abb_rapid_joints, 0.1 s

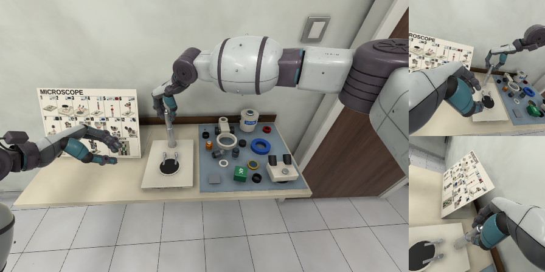R joints 122 22 -99 86 83 -46 15, 821 115 927, 0 0 -100, 62 78 0, 14, tips 22 40 153, 34 76 154, 9 73 154. L joints 33 33 15 133 61 -81 48, 594 253 961, 11 -70 -70, -99 -15 0, 32, tips 21 -32 153, 33 -84 155, 9 -84 154. Torso joints 397. Base. Head -3 43. Camera 231 -5 1353, 73 -4 -68, -5 -100 0
T_ROB_R: MoveAbsJ [122.3,22.4,-99.0,85.7,83.3,-46.2,15.5], vmax, fine, tool0;
T_ROB_R: g_MoveTo 14.5;
T_ROB_R: Set_thumb [21.5,39.9,152.9];
T_ROB_R: Set_index [33.6,76.3,154.0];
T_ROB_R: Set_middle [8.7,73.1,153.6];
T_ROB_L: MoveAbsJ [32.9,33.4,15.1,133.3,61.1,-80.6,47.5], vmax, fine, tool0;
T_ROB_L: g_MoveTo 31.5;
T_ROB_L: Set_thumb [20.9,-32.1,153.1];
T_ROB_L: Set_index [33.2,-83.9,154.7];
T_ROB_L: Set_middle [8.8,-84.1,154.3];
Set_torso [396.8];
Set_base [0.0,0.0,0.0];
Set_head [-3.0,42.8];

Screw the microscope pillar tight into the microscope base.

T_ROB_R: MoveAbsJ [124.2,21.6,-101.4,89.4,69.1,-50.1,42.6], vmax, fine, tool0;
T_ROB_R: g_MoveTo 0.5;
T_ROB_R: Set_thumb [23.5,58.9,146.8];
T_ROB_R: Set_index [32.3,68.4,151.6];
T_ROB_R: Set_middle [8.2,66.1,150.6];
T_ROB_L: MoveAbsJ [32.9,33.4,15.0,133.2,61.1,-80.6,47.4], vmax, fine, tool0;
T_ROB_L: g_MoveTo 32.1;
T_ROB_L: Set_thumb [21.0,-32.1,152.7];
T_ROB_L: Set_index [33.2,-84.2,154.8];
T_ROB_L: Set_middle [8.8,-84.4,153.7];
Set_base [0.0,0.1,0.0];
